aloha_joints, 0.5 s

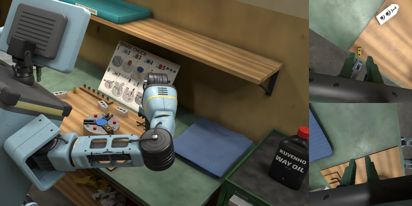R joints 142 57 -94 107 -75 101 -37, 480 -302 161, 0 -1 -100, -100 3 0, 22. L joints 141 76 -83 133 112 -106 88, 343 329 160, 0 0 -100, 47 -88 0, 28. Torso joints 352. Base. Camera -324 -978 893, 66 56 -50, 69 -72 11
[2.456, 1.334, -1.441, 2.318, 1.962, -1.851, 1.539, 0.25, 2.483, 0.992, -1.632, 1.860, -1.307, 1.758, -0.654, 0.20, 0.352, 0.000, 0.000, 0.000]

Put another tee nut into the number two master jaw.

[2.455, 1.340, -1.442, 2.316, 1.960, -1.851, 1.532, 0.25, 2.484, 0.988, -1.632, 1.860, -1.306, 1.759, -0.649, 0.20, 0.352, 0.007, -0.052, 0.044]
